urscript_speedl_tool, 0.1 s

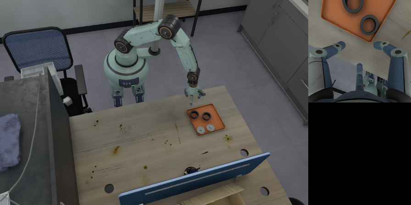R 355 1393 1004, 15 99 -7, -96 13 -25, 78, tips 0 -47 146, 40 24 146, -41 24 146. Base. Camera 2262, 5 82 57, 100 -6 0

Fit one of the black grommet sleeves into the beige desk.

speedl(in_tool([0.000, 0.000, 0.000, 0.00, 0.00, 0.00]), a=5)
rq_move(115)
set_thumb([0.000, 0.000, 0.000])
set_index([0.000, 0.000, 0.000])
set_middle([0.000, 0.000, 0.000])
set_base([0.244, -0.072, 0.21])
